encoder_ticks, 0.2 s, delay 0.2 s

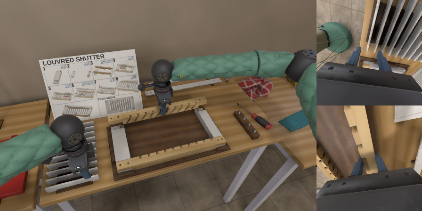R joints 97 30 -98 103 -85 85 -16, 745 -10 88, 0 -1 -100, 100 -1 0, 34. L joints 116 71 -116 135 94 -83 -29, 540 327 94, 0 -1 -100, 100 -1 0, 47. Torso joints 598. Base. Camera 139 194 736, 68 -21 -70, -29 -96 1
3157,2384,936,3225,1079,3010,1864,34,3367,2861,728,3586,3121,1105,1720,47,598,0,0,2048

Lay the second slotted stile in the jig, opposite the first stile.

3141,2383,929,3224,1063,2998,1866,0,3380,2965,726,3558,3106,1054,1599,29,596,0,0,2048
